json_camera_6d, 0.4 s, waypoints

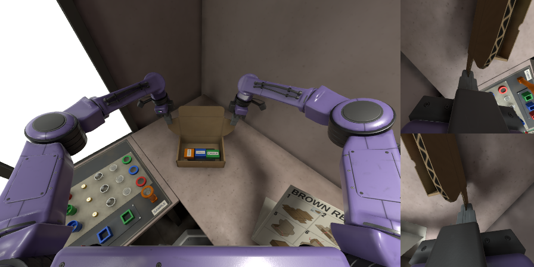R 163 -55 736, -12 62 77, 8 -77 63, 2. L -153 -61 741, 12 63 77, -1 77 -63, 2. Base. Head 0 52. Camera 735, 0 -62 -79
{"right": {"position": [0.163, -0.055, 0.736], "rotation": [-0.989, -0.137, -0.047, 0.077, -0.770, 0.634], "gripper": 0.002}, "left": {"position": [-0.153, -0.061, 0.741], "rotation": [0.992, -0.073, -0.101, -0.008, 0.773, -0.635], "gripper": 0.002}, "base": [0.000, 0.000, 0.000], "head": [0.001, 0.907]}

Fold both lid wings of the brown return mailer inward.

{"right": {"position": [0.161, -0.042, 0.726], "rotation": [-0.953, -0.294, 0.066, 0.278, -0.771, 0.573], "gripper": 0.000}, "left": {"position": [-0.152, -0.053, 0.735], "rotation": [0.983, -0.182, -0.017, 0.134, 0.779, -0.612], "gripper": 0.000}, "base": [0.000, 0.000, 0.000], "head": [0.001, 0.907]}
